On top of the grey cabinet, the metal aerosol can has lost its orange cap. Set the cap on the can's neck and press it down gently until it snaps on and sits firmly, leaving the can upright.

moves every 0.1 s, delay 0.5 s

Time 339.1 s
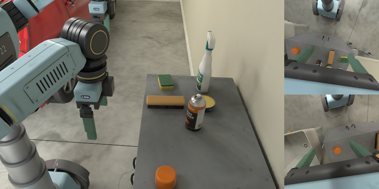C537 R472602357500600500508500600110e425565301 L466586444500600500508500600110e437545512

hold
R499496496 L502504495499501499500
R499489489 L506510487498503496500
R499480480e488484492 L511519477498505493500
R498473472e482477489 L516527467497506491500
R497473472e483480490 L518531462496507490500
R498479479e488487494 L519532461495508489500
R499487488e493493497 L520533460494508488500
L520533460494508488500
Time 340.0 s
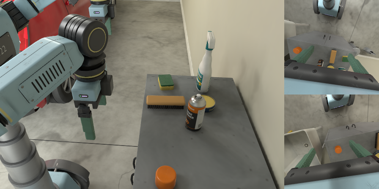C537 R471598352500600500508500600110e422562299 L468590439506600497512502599110e440547509

R500499499 L519532459495508488500
L519532460495507488500
L519532460495508488500
L519532460495508488500
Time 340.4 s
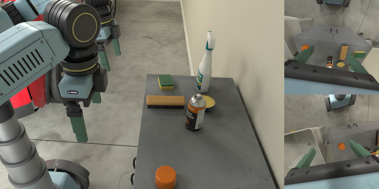C537 R471588343500600500508500600110e416556296 L477604422521597490524505597110e446552500

L519532459495508488500
L519532459494508488500e507521471
L519531460494508489500
L519530460495508488500
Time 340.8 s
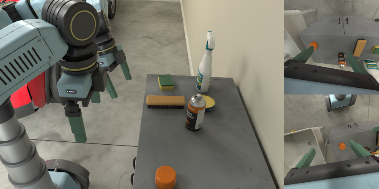C537 R470588343500600500508500600110e416556296 L485618405535591480536506593110e452560488

L520532460495507488500
L521532461495507488500
L522530466495507489500
L522527471496507490500
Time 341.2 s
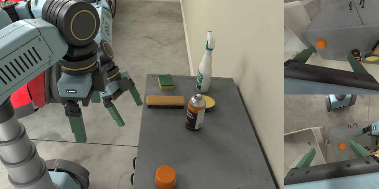C537 R471588343500600500508500600110e416555296 L494631387547583469548506588110e455569476

L519521479496505492500
L514515486497504494500
L510509493499502496500
hold
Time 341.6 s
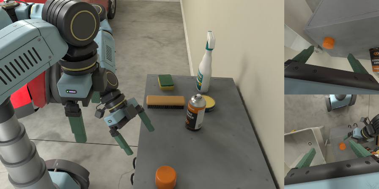C537 R471588343500600500508500600110e416555296 L503645371556572458558503581110e455583462

hold
hold
hold
L505504497
